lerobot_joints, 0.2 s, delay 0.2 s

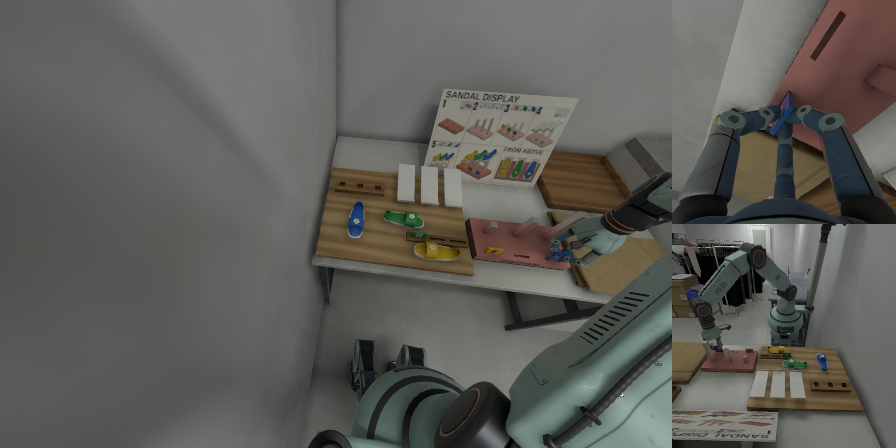R joints 43 39 83 5 52 -46, 386 -398 864, -6 -1 -100, 100 -1 -6, 2, tips 0 -12 146, 6 5 144, -5 5 144. Torso joints 232. Base. Camera 42 219 1465, 52 7 -85, 13 -99 0
{"j1.pos": 43.1, "j2.pos": 39.3, "j3.pos": 83.3, "j4.pos": 5.0, "j5.pos": 52.5, "j6.pos": -45.6, "grip.pos": 1, "thumb_x.pos": 0.0, "thumb_y.pos": -11.7, "thumb_z.pos": 145.6, "index_x.pos": 6.3, "index_y.pos": 5.2, "index_z.pos": 143.7, "middle_x.pos": -5.4, "middle_y.pos": 5.1, "middle_z.pos": 144.3, "t1.pos": 232.4, "forward.pos": 0.0, "left.pos": 0.0, "turn_left.pos": 0.0}

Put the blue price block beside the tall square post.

{"j1.pos": 43.0, "j2.pos": 40.4, "j3.pos": 83.5, "j4.pos": 5.1, "j5.pos": 51.2, "j6.pos": -45.6, "grip.pos": 0, "thumb_x.pos": 0.0, "thumb_y.pos": 1.1, "thumb_z.pos": 138.9, "index_x.pos": -6.5, "index_y.pos": -3.8, "index_z.pos": 134.8, "middle_x.pos": 7.6, "middle_y.pos": -4.9, "middle_z.pos": 134.3, "t1.pos": 232.3, "forward.pos": -0.3, "left.pos": -0.1, "turn_left.pos": 0.0}
